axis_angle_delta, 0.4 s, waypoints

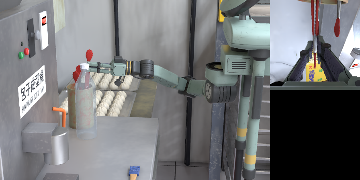R 784 -7 268, 97 24 9, -24 97 -7, 9. Camera 406 1840 763, 10 -95 -31, -100 -10 0

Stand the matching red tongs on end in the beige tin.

position: 0.4 0.5 -4.1; rotation: -0.77 0.64 -0.03 1.5; gripper: 0.5
